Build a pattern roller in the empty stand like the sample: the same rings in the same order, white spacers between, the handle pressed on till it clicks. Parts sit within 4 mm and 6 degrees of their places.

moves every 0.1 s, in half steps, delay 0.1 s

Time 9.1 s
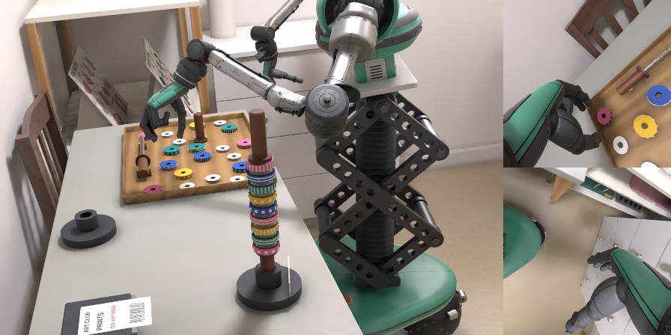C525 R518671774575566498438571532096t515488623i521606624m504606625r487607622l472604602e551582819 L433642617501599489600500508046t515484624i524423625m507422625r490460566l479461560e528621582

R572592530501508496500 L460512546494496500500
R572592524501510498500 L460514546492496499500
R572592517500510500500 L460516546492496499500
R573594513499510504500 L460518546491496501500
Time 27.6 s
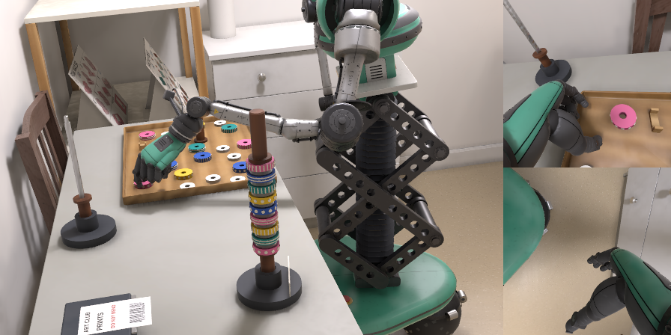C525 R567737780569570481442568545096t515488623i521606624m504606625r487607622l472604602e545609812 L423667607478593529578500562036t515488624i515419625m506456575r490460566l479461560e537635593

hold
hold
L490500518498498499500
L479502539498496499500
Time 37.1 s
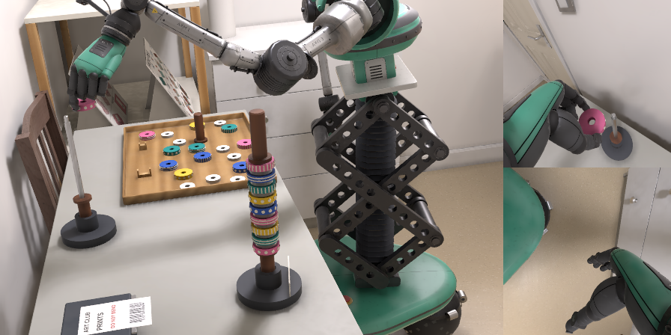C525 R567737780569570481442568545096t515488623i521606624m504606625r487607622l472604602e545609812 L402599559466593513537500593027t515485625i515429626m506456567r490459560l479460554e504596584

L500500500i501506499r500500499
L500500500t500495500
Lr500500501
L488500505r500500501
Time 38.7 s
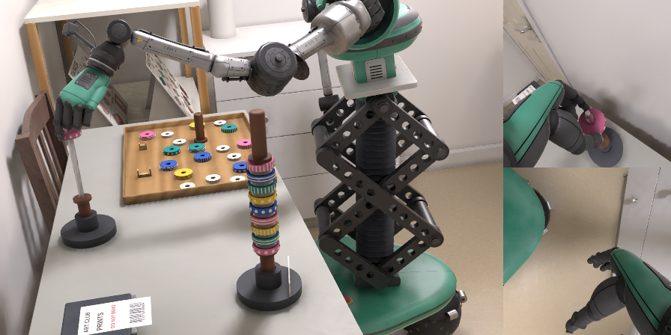C525 R567737780569570481442568545096t515488623i521606624m504606625r487607622l472604602e545609812 L393617562466593513537500593027t515485624i515429626m506456567r490459560l479460555e499598590

L500598500
L500596500
L500594500
L502580501
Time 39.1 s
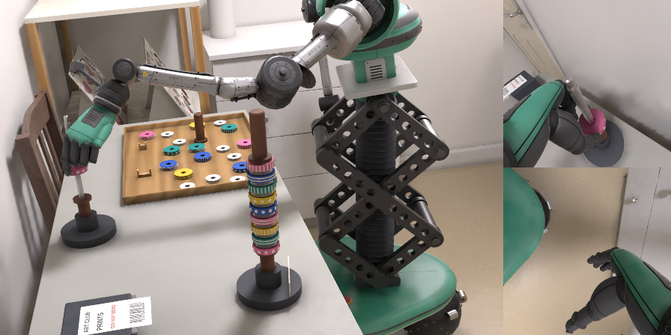C525 R567737780569570481442568545096t515488623i521606624m504606625r487607622l472604602e545609812 L393637562466593513537500593027t515485624i515429626m506456567r490459560l479460555e502605591

L502560501
L500534500
L500516500
hold
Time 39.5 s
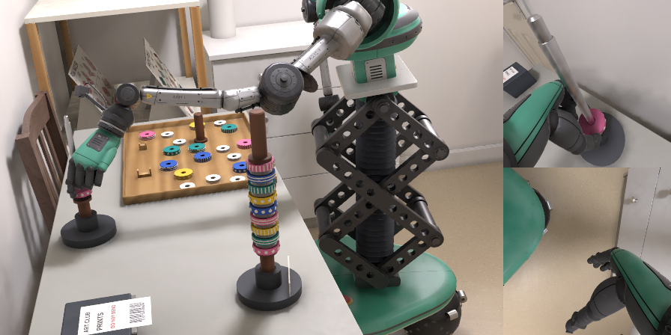C525 R567737780569570481442568545096t515488623i521606624m504606625r487607622l472604602e545609812 L393649562466593513537500593027t515485624i515429626m506456567r490459560l479460555e503610593

hold
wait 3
L500504500
L500508500t501494500m500500501
L499512502
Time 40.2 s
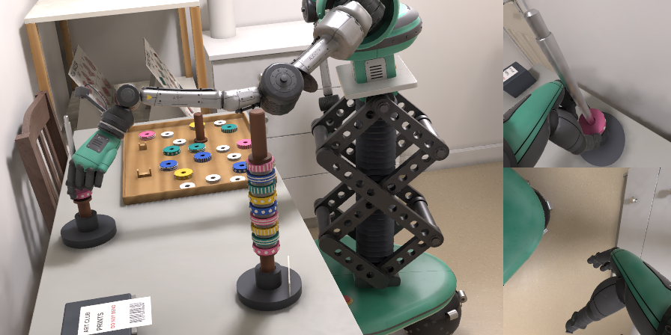C525 R567737780569570481442568545096t515488623i521606624m504606625r487607622l472604602e545609812 L393649562466593513537500593027t515485624i515429626m506456567r490459560l479460555e503610593

L500512500
L500512500
L500510500
L500498500
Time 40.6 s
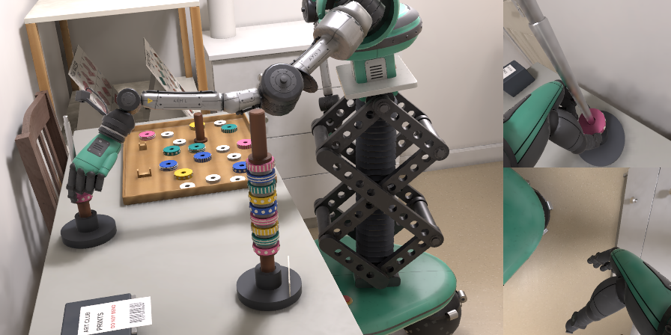C525 R567737780569570481442568545096t515488623i521606624m504606625r487607622l472604602e545609812 L393651562466593513537500593027t516485625i515429626m506456568r490459560l479460555e503610593

L500498500
hold
hold
hold
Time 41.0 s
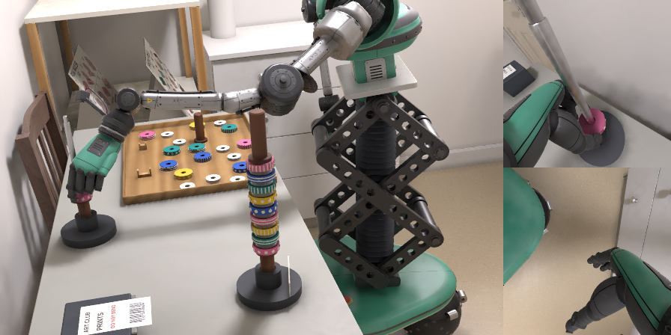C525 R567737780569570481442568545096t515488623i521606624m504606625r487607622l472604602e545609812 L393651562466593513537500593027t516485625i515429626m506456568r490459560l479460555e503610593

hold
Lt501495499i500505499
Lt501499501i500497501
Lt500507501i499487501m500500502r500500501l500500501
Lt500519500i500473500r500500502l500500502
Lt499523499i500470498m500500505r500499503l500500503
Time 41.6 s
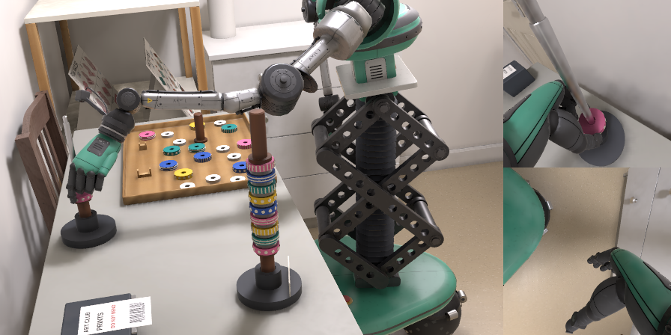C525 R567737780569570481442568545096t515488623i521606624m504606625r487607622l472604602e545609812 L393651562466593513537500593030t516486625i515425626m506456569r490459561l479460555e503610593

Li501481497m500500505r500499503l500500503
Lt500512498i501490498r500500502
Lt500505498
Lt500503499r500501501l500500501
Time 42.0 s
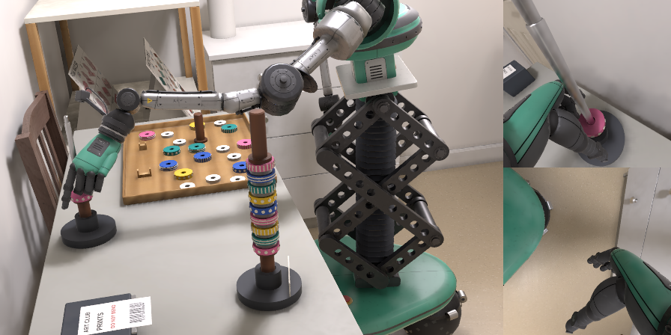C525 R567737780569570481442568545096t515488623i521606624m504606625r487607622l472604602e545609812 L393651562466593513537500593067t515509624i515397624m506457574r490458564l478460558e503610593

Lr500501501
hold
L512496495t500491501i500511501r500501501l501501501
L533492488t500486501i500516500
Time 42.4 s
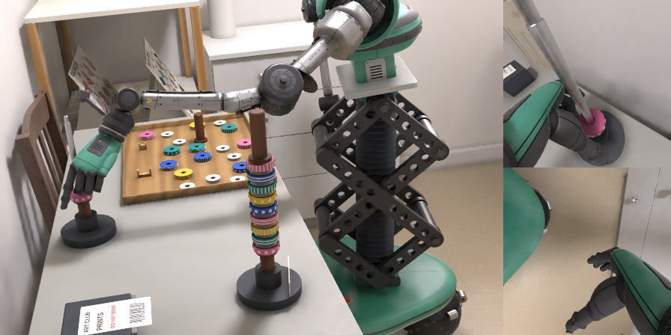C525 R567737780569570481442568545096t515488623i521606624m504606625r487607622l472604602e545609812 L393651562466593513537500593071t515512623i516395624m506456575r490459565l478460559e503610593

L556492489t500487501i500516497
L571496502500502500500t500490497i500513489
L575504529501504498500t500490491i500512484
L574512558501506498500t501488483i500504492
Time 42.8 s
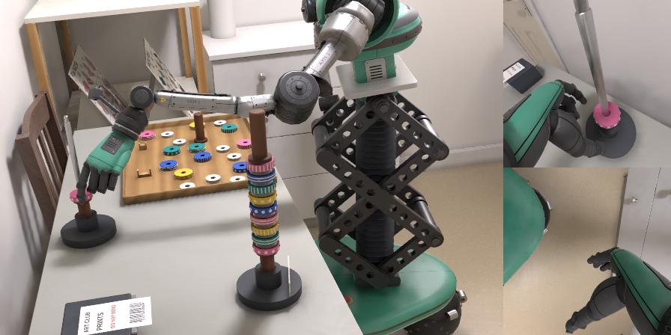C525 R567737780569570481442568545096t515488623i521606624m504606625r487607622l472604602e545609812 L402650560466593513537501593046t515497624i516414621m506456575r490460566l479461560e513614586

L571520578501508498500t500491485i500503493
L571522584501508498500t500496497i501502497m500500499l500500499e569512474
L571522584501508498500t499500505i501506495m500500497r500500497l500500498e564506477
L573522585501508498500t500499498i500500499m500500499r500499500l500499500e559504481
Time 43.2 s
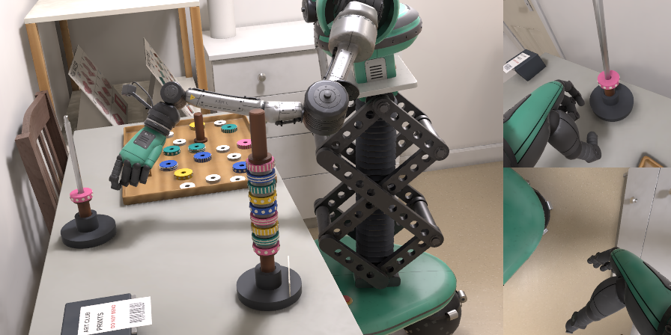C525 R567737780569570481442568545096t515488623i521606624m504606625r487607622l472604602e545609812 L417653574467593514541501591031t516485609i516422609m506456574r490460566l479461560e529618580

L573524585501508498500t500498496i499500500e554506488
L571524584501506498500t500501496i500498501m500500502r500500502l500500501e549506491
L571524584501506498500t500501498i500499500e544506493
L571524586501508498500e541508497
